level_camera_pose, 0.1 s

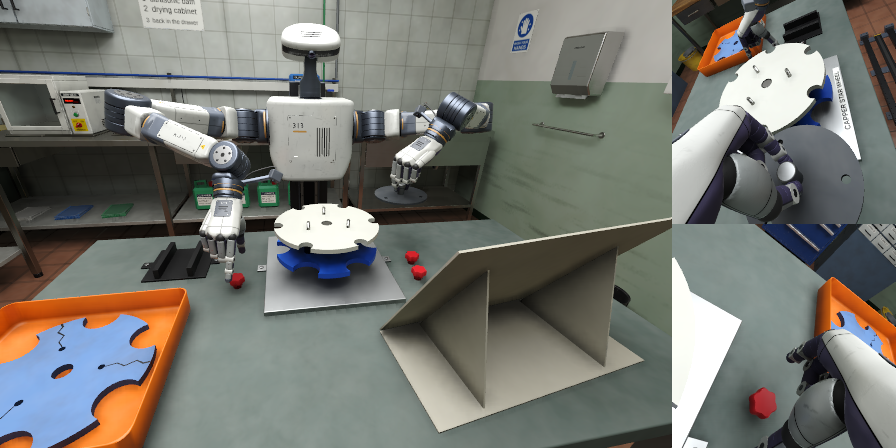R -210 366 555, 0 100 0, 3 0 -100, 67, tips 15 -9 124, 15 102 125, 6 44 74, -10 40 66, -22 39 59. L 181 253 765, -9 99 15, 86 0 51, 6, tips 15 -30 124, 16 -59 125, 6 -44 64, -10 -41 57, -22 -41 51. Base. Camera 420, 1 44 90, 100 -3 0
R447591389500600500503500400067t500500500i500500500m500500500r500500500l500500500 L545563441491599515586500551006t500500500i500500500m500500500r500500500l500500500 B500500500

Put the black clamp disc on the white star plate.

R447591389500600500503500400068t500500501i500501500m500501499 L532559433491598515585500552000t501486496i502514495
